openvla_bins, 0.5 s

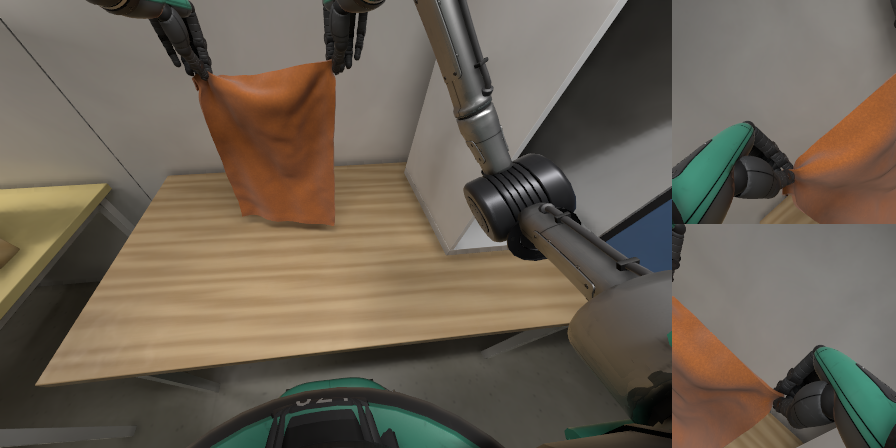R -2 -296 415, -10 42 90, -29 -88 38, 0, tips 14 41 124, 21 51 126, 4 42 123, -13 47 122, -28 48 110. L -239 -277 404, 2 42 91, -9 91 -41, 0, tips 15 -43 124, 18 -56 127, 2 -49 126, -12 -47 122, -28 -49 109. Base. Head -6 46. Camera 1374, 1 -66 -75

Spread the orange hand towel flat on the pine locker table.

128 128 128 128 128 128 0 128 128 128 128 128 128 128 128 128 128 128 128 128 128 128 128 128 128 128 128 128 1 128 128 128 128 128 128 128 128 128 128 128 128 128 128 128 128 128 128 128 128
